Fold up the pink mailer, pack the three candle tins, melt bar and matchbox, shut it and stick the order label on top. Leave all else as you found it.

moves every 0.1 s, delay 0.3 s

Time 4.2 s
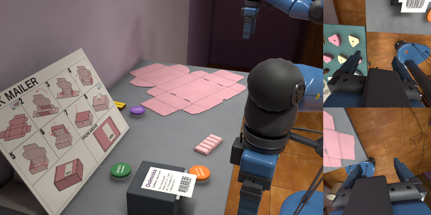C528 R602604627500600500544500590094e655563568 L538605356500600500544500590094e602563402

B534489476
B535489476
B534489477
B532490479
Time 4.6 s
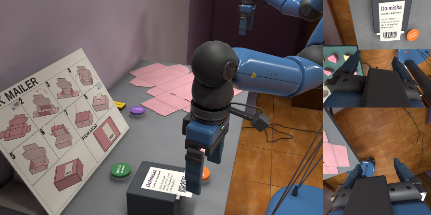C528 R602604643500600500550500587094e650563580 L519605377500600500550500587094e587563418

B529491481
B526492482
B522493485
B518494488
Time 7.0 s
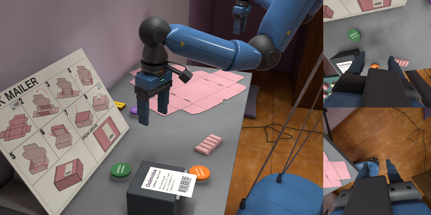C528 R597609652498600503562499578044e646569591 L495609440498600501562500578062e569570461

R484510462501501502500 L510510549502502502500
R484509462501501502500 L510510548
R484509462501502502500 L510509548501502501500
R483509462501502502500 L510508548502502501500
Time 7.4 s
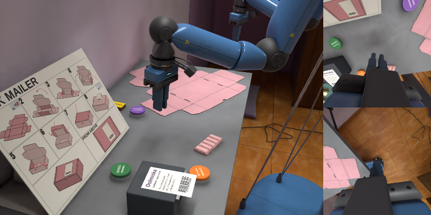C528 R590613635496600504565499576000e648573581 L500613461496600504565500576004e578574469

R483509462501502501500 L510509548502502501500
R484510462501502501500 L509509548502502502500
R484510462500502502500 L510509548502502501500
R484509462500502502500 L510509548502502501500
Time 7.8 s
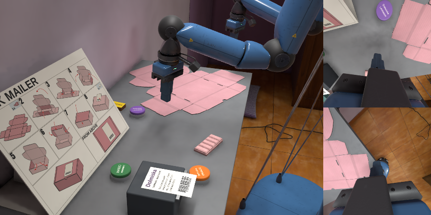C528 R582617618494600506567499574000e651576573 L504617483494600505567500575000e585576474

R484509462501502502500 L510509548502502501500
R485508465 L510508547501502501500
R487508468500501501500 L509508544501502502500
R488507472500502501500 L508507539502502501500
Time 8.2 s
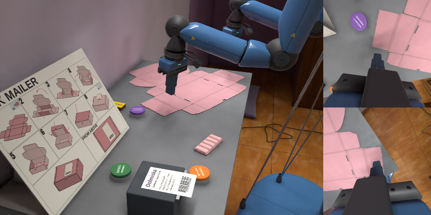C528 R575622601492599508569499572000e653576567 L508622504492599507569500572000e588577478

R489505476500501501500 L506506533502501501500
R491504481500501501500 L504504526501501501500
R494503486 L504503520
R497502492500500501500 L502502511501501500500
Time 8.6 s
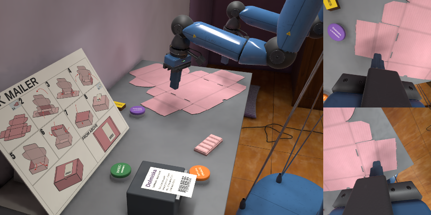C528 R569625587491599510571499570000e652577564 L512625523491599509571500571000e589576482

L501500503
hold
hold
hold
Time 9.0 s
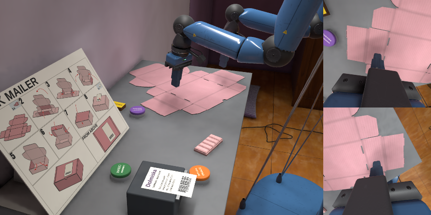C528 R567626582490599510571500570000e651576563 L513626530490599510572500570000e588576484

R499513497 L499514497
R498527495 L497527495
R498529496 L498529496
R499523499 L499524499
R500517500 L500517500
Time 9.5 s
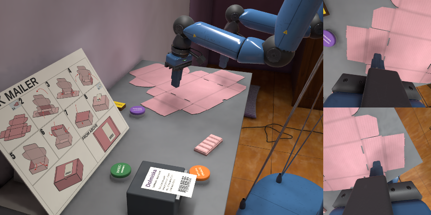C528 R567629582490599510571500570000e651576563 L513629529490599510572500570000e588576484

R501512500 L501511500
R501508500 L501508500
R500506500 L500506500
R500503500 L500503500
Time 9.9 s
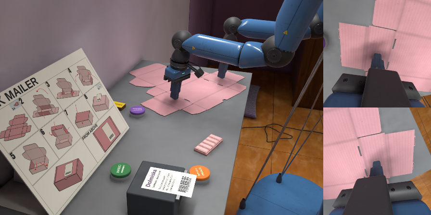C528 R566640581490599510571500570000e651576563 L513640528491599510572500570000e588576484

hold
hold
R502503503 L503502503
R506504506 L506503506
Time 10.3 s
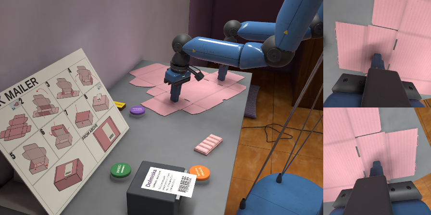C528 R567642581490599510571500570000e651576563 L513642529490599510572500570000e588576484

R511504511 L511503510
R514504513 L513503512
R513504512 L512503512
R510504510 L509503509
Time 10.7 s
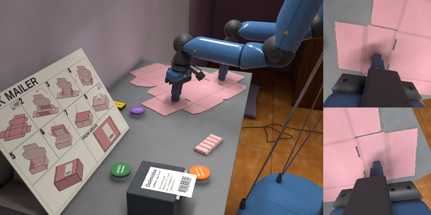C528 R568642582489599510571501570000e652576563 L514642530490599510572500570000e588576484

R507503506 L505502506
R503500502 L502500502
R501495501 L500494501
R500488501 L499487501
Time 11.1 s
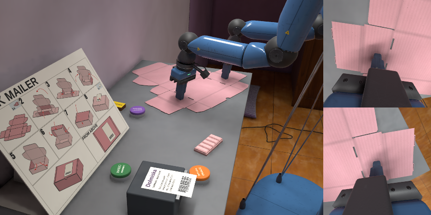C528 R572642586489599509571501570000e655577563 L518642534490599509572501570000e590576484

R499478502 L496477500
R496471505500500499500 L492471501
R491476518498500497500 L479477507498500498500
R486487532496500496500 L466487514496500496500
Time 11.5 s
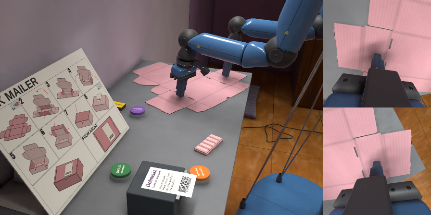C528 R572638587490599510571500570000e656577563 L518638535491599510572500570000e590577484

R484494538496500496500 L462493517495500496500
R485497536496500496500 L464496516496500496500
R488497531497500497500 L470497513497500497500
R491496526498500497500 L476496511497500498500
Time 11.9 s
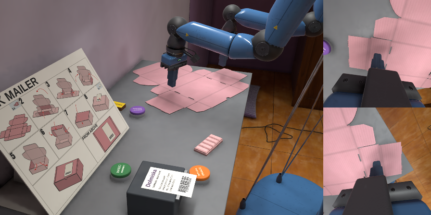C528 R568629597494600506571500570000e648576567 L508630538494600506572500570000e581573490

R493496519498500498500 L481496508498500498500
R494497515 L485497506499500499500
R496499509500500499500 L492499503
L497499502500500500500
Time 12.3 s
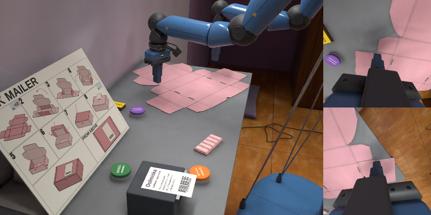C528 R562628610499600501571500570000e637571575 L495628544499600501572500570000e564564500

R500499499500500500500
hold
hold
hold
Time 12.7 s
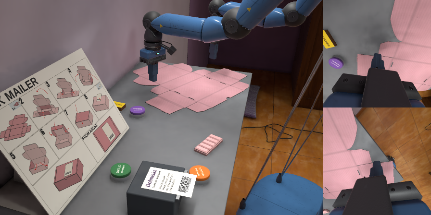C528 R561628613500600500571500570000e633568578 L492628545500600500572500570000e559560503

hold
R496513499 L498513498500499500500
R493526498 L496526496
R494528498 L497528497499499500500
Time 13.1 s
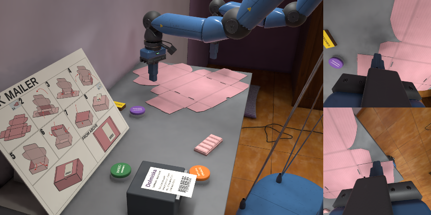C528 R561628613500600500571500570000e633569578 L492628545500600500572500570000e559560503

R497524499 L499524500
R499518499 L501518501500500500500
R500513499 L502512501
R500508499 L501508501
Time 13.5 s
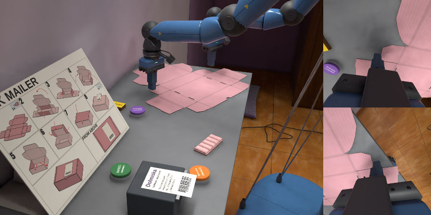C528 R559638612500600500571500570000e631567578 L491638544500600499571500571000e557558504

R500506499 L501506501
hold
hold
R498503497 L502502502
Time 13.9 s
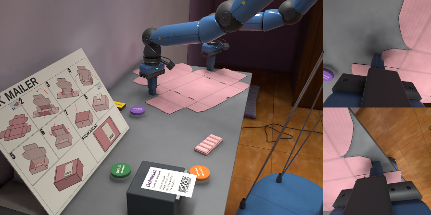C528 R559643612500600500571500570000e629566579 L491643545500600499571500571000e554555506

R496502496 L504501503
R496502495 L504501504
R497501496
R497499497 L502498502
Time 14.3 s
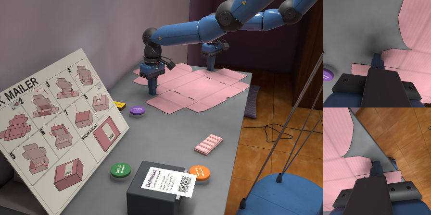C528 R558643612500600501571499570000e629566579 L491643545500600500571500571000e554555506

R497495496 L502495502
R496488496499500501500 L503489503
R495483495 L505483504
R494481493 L508481506
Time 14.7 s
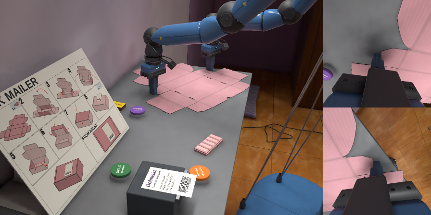C528 R558643611501600501571499570000e628566579 L492643545500600499571501571000e555556506

R492482492 L510483508
R490484491 L511486510
R490487491 L510490509
R495491495498500502500 L505493504502500498500
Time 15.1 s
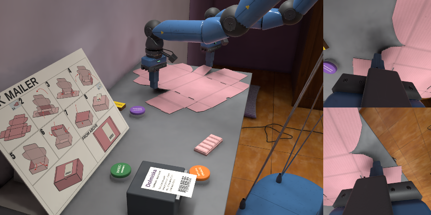C528 R556636609501600501571499570000e629567578 L493635547499600499571501571000e558559504

R502496502 L498497497502500497500
R509509509497500503500 L491510490503500496500
R513521512495500505500 L487521488505500496500
R510527509495500505500 L491526491505500496500
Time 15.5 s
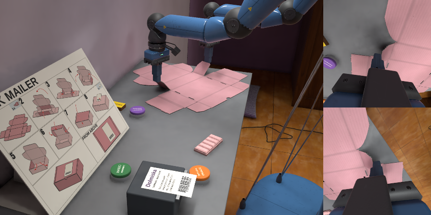C528 R554631607499600499571501570000e628566577 L495631549500600500571500571000e561560504

R503525503497500504500 L497525497504500496500
R499517499497500503500 L502517501503500497500
R496506497497500503500 L503506503503500497500
R495496496497500504500 L504496504503500497500
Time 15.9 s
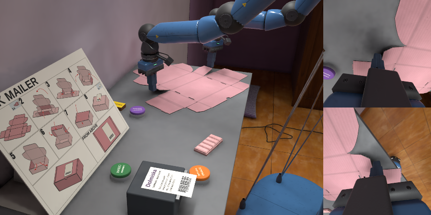C528 R558640611493600493571509570000e632568579 L491640545507600506570491571000e554556503

R496491495497500504500 L505490505503500497500
R495486494497500503500 L506486506503500497500
R492485492497500503500 L509485508503500497500
R489489489499500501500 L512489511
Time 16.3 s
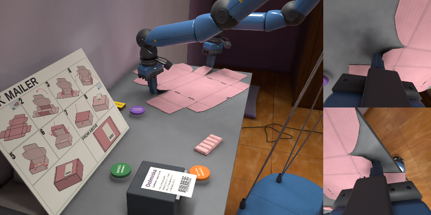C528 R557642610488599489570516569000e633568580 L493641546512599511570484570000e550553504

R486494485 L515495514500500500500
R482498482501500498500 L518499516499500501500
R481498482502500498500 L518498518498500502500
R480497481 L519498520
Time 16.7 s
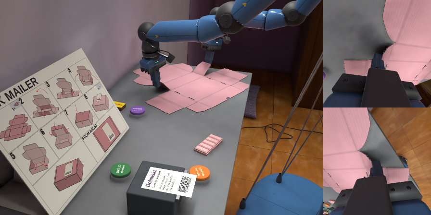C528 R553636606486598486570520569000e633568579 L497636550514598514569480569000e554556503

R480501480 L521501521
R478506478 L522506523
R479512480 L519509520
R484513485 L515512515
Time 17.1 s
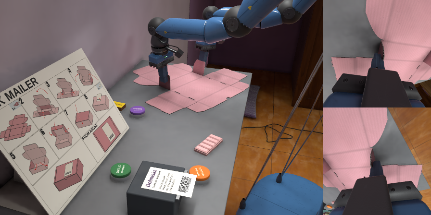C528 R545634599488599489570517569000e627566577 L504634558512599512570484570000e560559505

R490512489 L511514510
R495511494 L506511505
R498507498 L502507502
R500496501501500502500 L499496500502500501500
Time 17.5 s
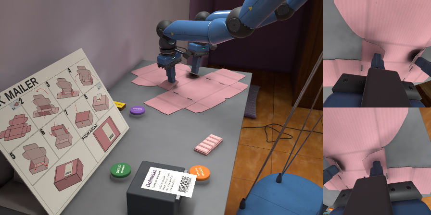C528 R537639591488599488570517569000e619561576 L512639566512599512570483570000e564560508

R502484502503500503500 L498486498503500503500
R506473506504500504500 L494474494504500504500
R511467510505500504500 L490467490505500505500
R516468515506500503500 L485467485504500506500
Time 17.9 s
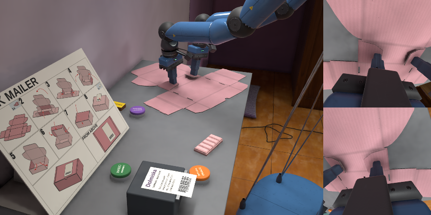C528 R537639590486598489570518569000e618561575 L513639566511598513570483569000e564560509

R522473516507501502500 L484472478502500507500
R531484506506501500500 L493483468499500505500
R541494495504500497500 L505493459497499504500
R547498488503500496500 L512498454497499503500
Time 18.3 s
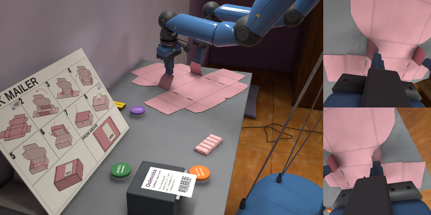C528 R542626595480598497569516571000e628567573 L508626561503598519571485568000e569566502

R549500485502501496500 L514500451497500502500
R548505482502501496500 L516505452496500502500
R545510481501500495500 L518509455495499501500
R543513480500500495500 L519513457495500500500
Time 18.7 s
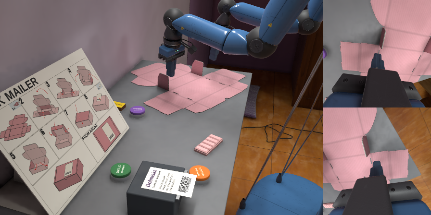C528 R560623593484599503570509571000e643574568 L510623543497599516571491569000e577572492

R541515480499501495500 L520515459495500499500
R536514481499501495500 L519514464495499499500
R531512484500500496500 L516512469496500500500
R526510487500500497500 L513510474497500500500
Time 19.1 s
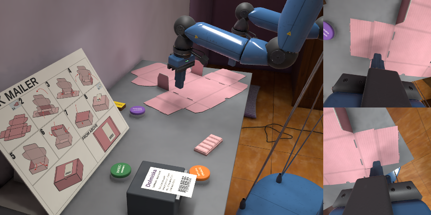C528 R580627584490599505571504570000e660578562 L518627523496599510571496570000e590577482

R520508490499500497500 L510508480497500499500
R511504494 L505504489
R503501498
L500500500
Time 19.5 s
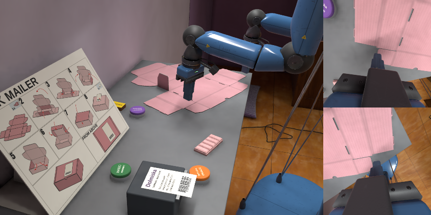C528 R593632578495600504571500570000e673578559 L525632510496600505571499571000e599578476

L500500500
hold
hold
R496510497499500499500 L498509497499499499500
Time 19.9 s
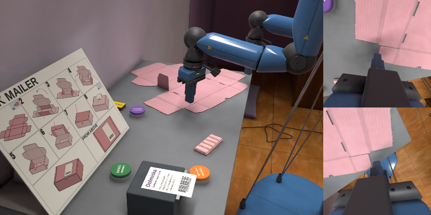C528 R594633577496600504571500570000e675578559 L526633509497600504571500570000e601578475

R492519494498499498500 L497519495497499498500
R493520495497499497500 L498521497497500498500
R497518497 L500518501498500498500
R499513499 L501513501
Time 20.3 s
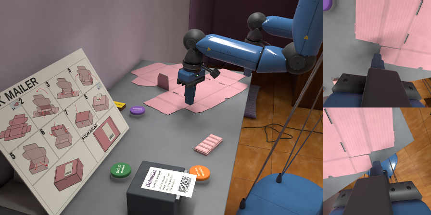C528 R593636576498600502571500570000e674578559 L525635508498600502570500571000e600578476

R500508499 L502508501
R498504498 L503504502
R497502496 L504501503
R497502496 L503500503
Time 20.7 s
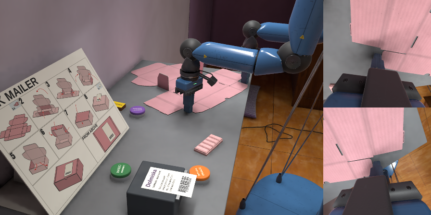C528 R592643575500600500571500571000e670578560 L525643507500600500570500571000e598578477

R497501496499500500500
R497499496 L502498502
R497495496 L503494502
R496488496 L504489503
